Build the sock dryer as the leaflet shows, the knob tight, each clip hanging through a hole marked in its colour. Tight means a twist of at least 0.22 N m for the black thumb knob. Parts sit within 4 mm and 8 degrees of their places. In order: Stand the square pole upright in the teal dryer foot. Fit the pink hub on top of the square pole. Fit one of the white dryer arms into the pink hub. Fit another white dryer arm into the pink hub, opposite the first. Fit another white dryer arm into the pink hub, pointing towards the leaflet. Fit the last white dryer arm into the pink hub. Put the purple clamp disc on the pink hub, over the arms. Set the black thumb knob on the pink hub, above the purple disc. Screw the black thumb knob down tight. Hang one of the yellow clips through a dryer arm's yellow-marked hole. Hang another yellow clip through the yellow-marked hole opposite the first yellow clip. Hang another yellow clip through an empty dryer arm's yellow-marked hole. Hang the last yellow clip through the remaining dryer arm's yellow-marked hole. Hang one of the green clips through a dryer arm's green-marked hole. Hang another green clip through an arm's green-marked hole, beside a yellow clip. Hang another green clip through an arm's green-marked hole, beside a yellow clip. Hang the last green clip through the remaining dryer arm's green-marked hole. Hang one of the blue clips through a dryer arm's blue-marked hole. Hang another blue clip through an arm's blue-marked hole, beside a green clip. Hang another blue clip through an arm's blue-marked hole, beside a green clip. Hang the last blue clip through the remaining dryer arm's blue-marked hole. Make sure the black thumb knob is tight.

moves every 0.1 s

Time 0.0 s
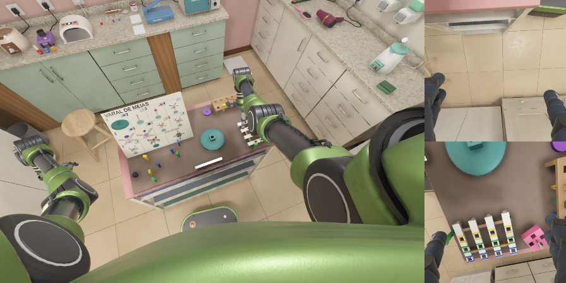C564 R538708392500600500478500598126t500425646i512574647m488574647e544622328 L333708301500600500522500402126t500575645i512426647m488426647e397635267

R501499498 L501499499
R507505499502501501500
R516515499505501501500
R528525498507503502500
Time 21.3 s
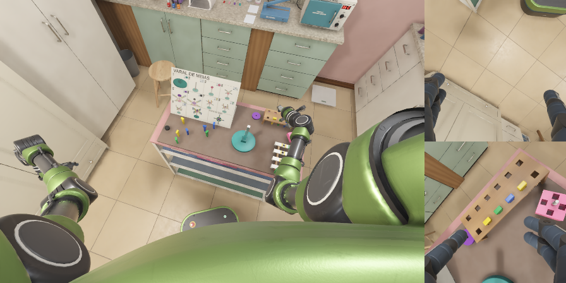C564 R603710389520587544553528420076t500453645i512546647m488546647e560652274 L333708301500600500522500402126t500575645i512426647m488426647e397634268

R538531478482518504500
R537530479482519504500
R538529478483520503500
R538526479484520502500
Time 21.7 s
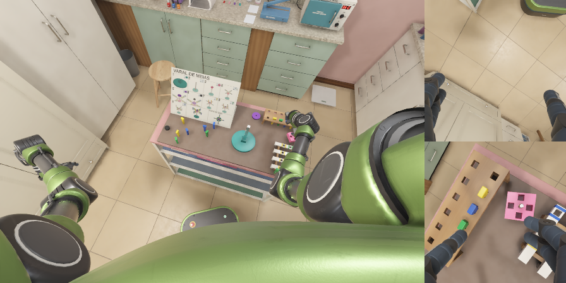C564 R613719383523594524536515408076t500453645i512546647m488546647e565651280 L333708301500600500522500402126t500575645i512426647m488426647e397634268

R536522481486519501500
R532517484488516500500
R522511489492511499500
hold
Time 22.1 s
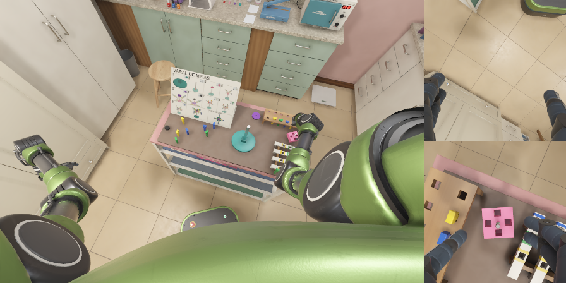C564 R624725377525597506518502402076t500453645i512546647m488546647e569648286 L333708301500600500522500402126t500575645i512426647m488426647e397634268

hold
R501499499500501500500
hold
hold
R501509499499499500500
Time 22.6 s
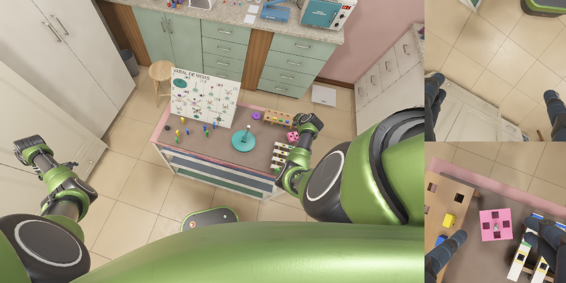C564 R625726377525597504516500401076t500453645i512546647m488546647e570648286 L333708301500600500522500402126t500575645i512426647m488426647e397634268

R502518500
R502524500499498500500
R502524500
R501522499
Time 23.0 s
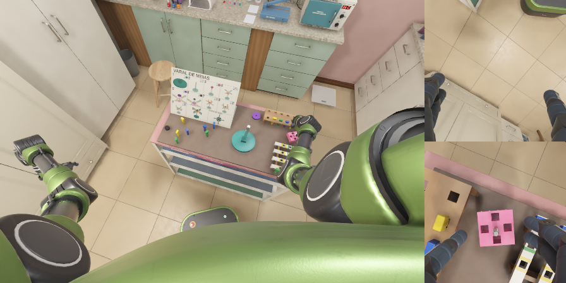C564 R625732377525597504518499402076t500453645i512546647m488546647e571646289 L333708301500600500522500402126t500575645i512426647m488426647e397634268

R501519499
R500518499
R500515499t500505500i500496500m500496500
R500512499i500495500m500495500
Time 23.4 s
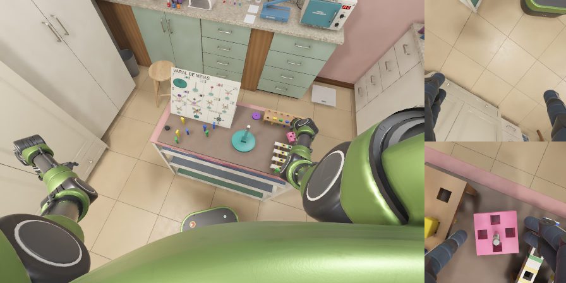C564 R626738377525597504518499402075t500454645i512546647m488546647e573645292 L333708301500600500522500402126t500575645i512426647m488426647e397634268

Rt500505500
R501503499t500505500i500495500m500495500
R501501499t500505500i500495500m500495500
R500502499t500505500i500495500m500495500
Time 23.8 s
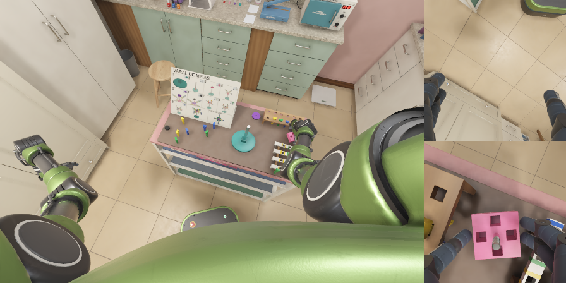C564 R626740377525597504518499402062t500460645i512540647m488540647e574644293 L333708301500600500522500402126t500575645i512426647m488426647e397634268

Rt500505500i500495500m500495500
R500501499t500505500i500495500m500495500
R500501499t500505500i500495500m500495500
Ri500496499m500497499
R500501499500501500500t500515497i500489498m500489498
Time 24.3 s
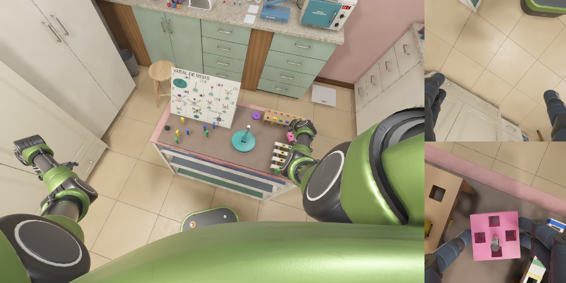C564 R626741377526597504518499402055t500464645i512536647m488536647e575644294 L333708301500600500522500402126t500575645i512426647m488426647e397634268

Rt500525493i500481496m500481496
R500500499501502500500t500528491i500479495m500479495
R500500499501502500500t500528491i500477495m500477495
R500499498501502501500t500527492
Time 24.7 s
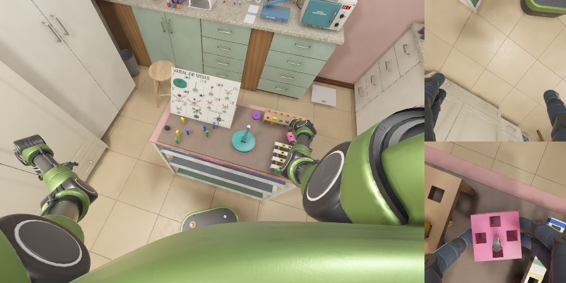C564 R626741377526597504516500401052t500467645i512536647m488535646e574644294 L333708301500600500522500402126t500575645i512426647m488426647e397634268

R500493498t500526492
R500485499
R501478500500500500500
R501477500
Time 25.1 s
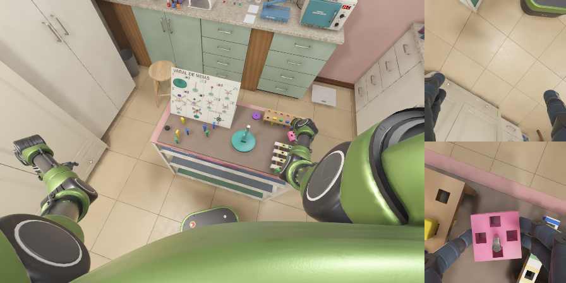C564 R625738377525597504515500401052t500467645i512536647m488535646e573645291 L333708301500600500522500402126t500575645i512426647m488426647e397634268

R500483499
hold
hold
hold
hold
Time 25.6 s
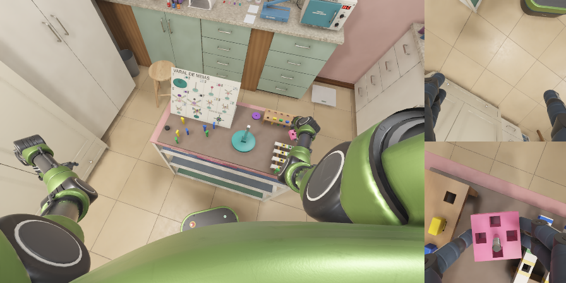C564 R625734377525597504515500401052t500467645i512536647m488535646e572646290 L333708301500600500522500402126t500575645i512426647m488426647e397634268

R486491496500494500500
R471483494499487500500
R455474491499481500500
R448470491499478500500
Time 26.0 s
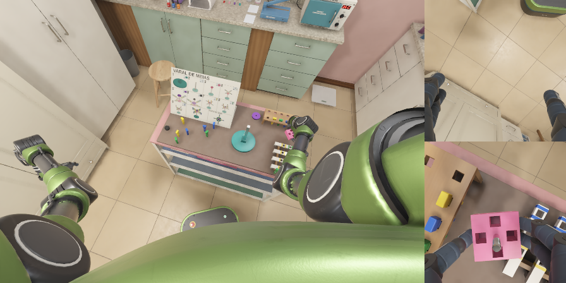C564 R616729375525597506528499404052t500467645i512536647m488535646e567649284 L333707301500600500522500402126t500575645i512426647m488426647e397634268

R444468490499477501500
R443468490499476501500
R443467489499476501500
R444466488499476501500
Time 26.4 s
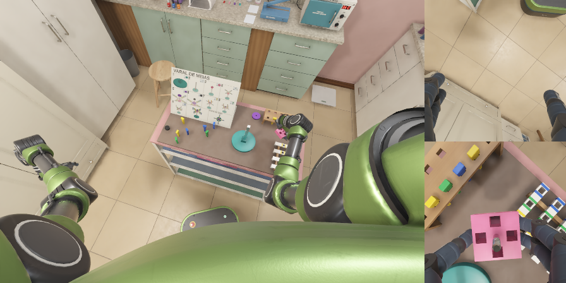C564 R598719373522597511552498415052t500467645i512536647m488535646e560652275 L333708301500600500522500402126t500575645i512426647m488426647e397634268

R444464486499476501500
R445462484499476501500
R444461482499476501500
R445461481499476501500
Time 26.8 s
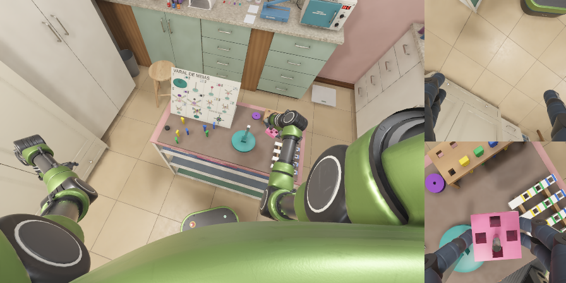C564 R580707368518597516573498431052t500467645i512536647m488535646e555654266 L333708301500600500522500402126t500575645i512426647m488426647e397634268

R445462482499476501500
R444463483499475500500
R442468487500475500500
R441473491501476500500
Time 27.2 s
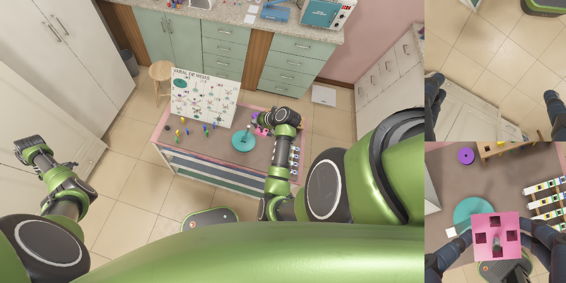C564 R562695363514597520588497453052t500467645i512536647m488535646e552654261 L333708302500600500522500402126t500575645i512426647m488426647e397634268

R444481496502479501500
R450488499502482501500
R466494501502488501500
hold
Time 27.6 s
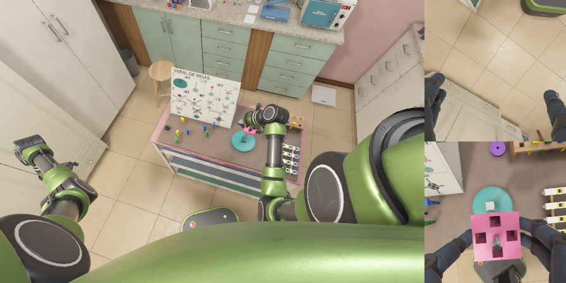C564 R548692363510597524595498469052t500467645i512536647m488535646e552654260 L333708302500600500522500402126t500575645i512426647m488426647e397634268

hold
hold
R501499499500500501500
hold
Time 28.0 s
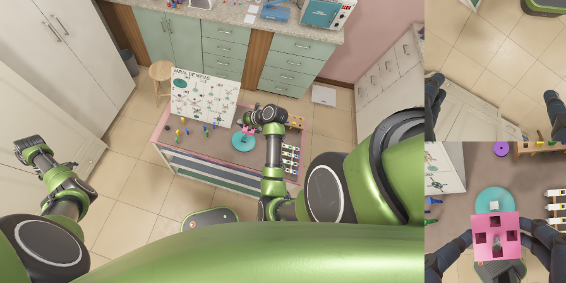C564 R546692363509597524596498471052t500467645i512536647m488535646e552654260 L333708301500600500522500402126t500575645i512426647m488426647e397634268

hold
R501500500
R502500503
R503501505
R504500506
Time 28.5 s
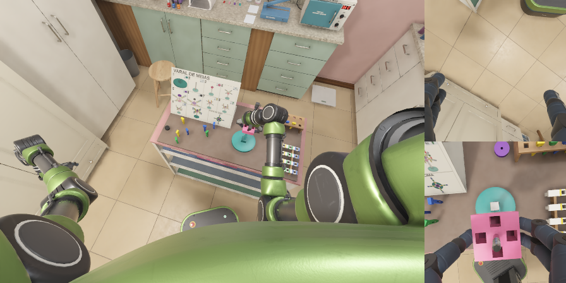C564 R546692364509597524596499471052t500467645i512536647m488535646e552654261 L333708302500600500522500402126t500575645i512426647m488426647e397634268

R504501506
R503501506
R503501506
R503500506
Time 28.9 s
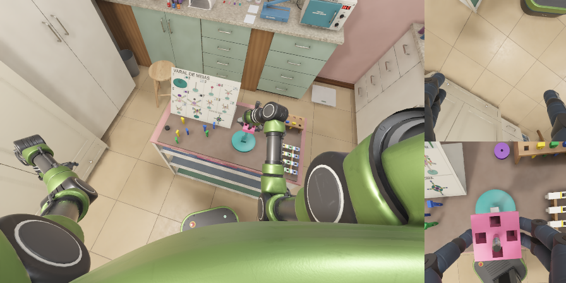C564 R547692366509597524596499471052t500467645i512536647m488535646e552654263 L333708301500600500522500402126t500575645i512426647m488426647e397634268

R503500506
R503500506
R503500506500499500500
R503500506
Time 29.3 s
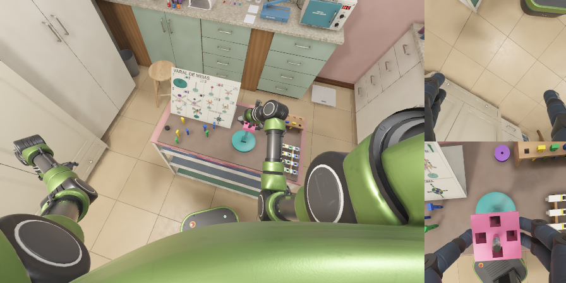C564 R548692368509597524596499471052t500467645i512536647m488535646e552654265 L333708301500600500522500402126t500575645i512426647m488426647e397634268

R503500506
R503501506
R503501506
R503501506
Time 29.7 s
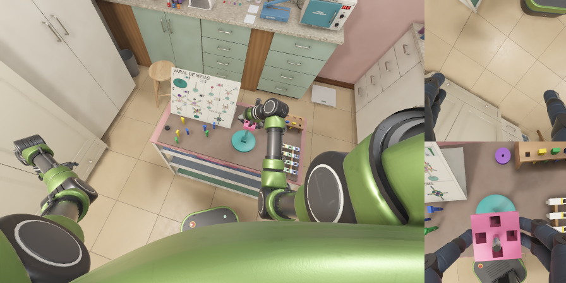C564 R548693370508597524596499472052t500467645i512536647m488535646e552654267 L333708301500600500522500402126t500575645i512426647m488426647e397634268

R503501506
R503502505
R502504503
R502505501
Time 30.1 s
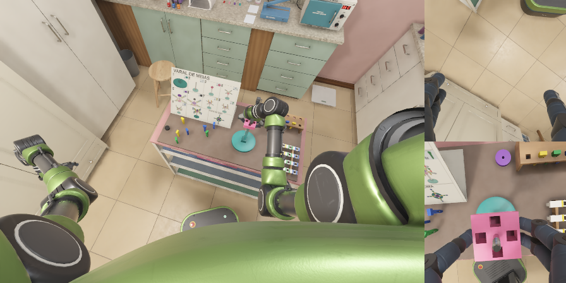C564 R549694372508597524596499472052t500467645i512536647m488535646e553654269 L333708301500600500522500402126t500575645i512426647m488426647e397634268

R501506500
R501506499
R501507499
R501507499
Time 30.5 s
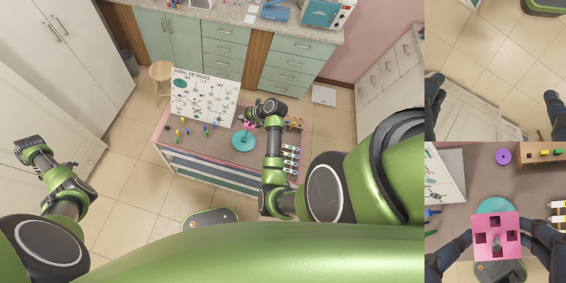C564 R549696373508597524596499472052t500467645i512536647m488535646e553654269 L333708301500600500522500402126t500575645i512426647m488426647e397634268

R501507499500501500500
R501507499
R501507499
R501507499500501500500
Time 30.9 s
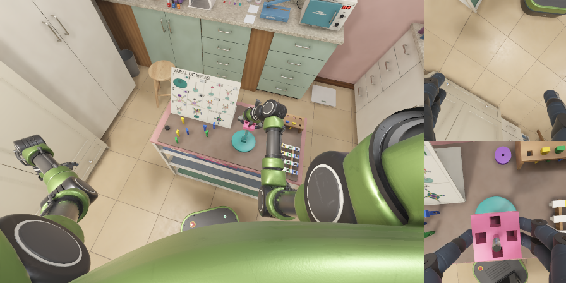C564 R549698373509597524596499471052t500467645i512536647m488535646e553654268 L333708301500600500522500402126t500575645i512426647m488426647e397634268

R501505499
R501503499
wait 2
Rt500520495i500482496m500482496
R501499499t500507499i500494499m500494499
Rt500499500i500501500m500501500
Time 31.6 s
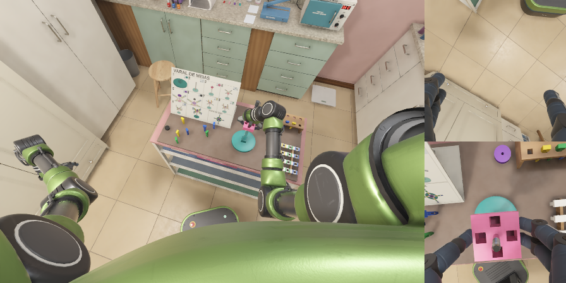C564 R549700373509597524596498471053t500466645i512536647m488536646e553654268 L333708302500600500522500402126t500575645i512426647m488426647e397634268

R501496499t500498500i500502500m500502500
R501487499t500497500i500503500m500503500
R502476501500501501500t500504500i500496500m500497500
R508470510501506501500t500515497i500488498m500488498
